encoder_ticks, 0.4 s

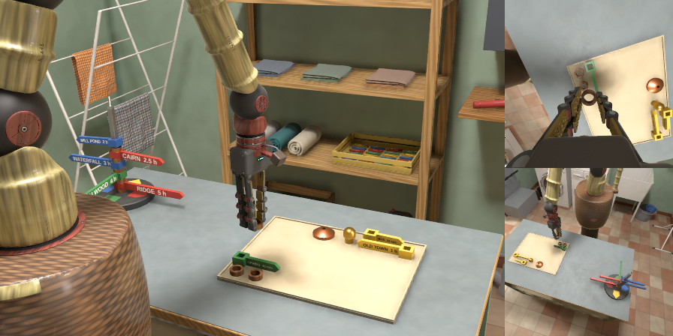R joints 39 19 42 95 -1 23 -97, 417 -316 976, 0 -1 -100, 85 -53 0, 31. Torso joints 402. Base. Camera -784 -541 1619, 90 17 -39, 17 -99 -4
2493,2267,2522,3132,2039,2315,948,31,402,0,0,2048

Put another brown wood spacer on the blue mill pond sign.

2376,2187,2473,3162,2051,2417,1017,29,402,0,0,2048
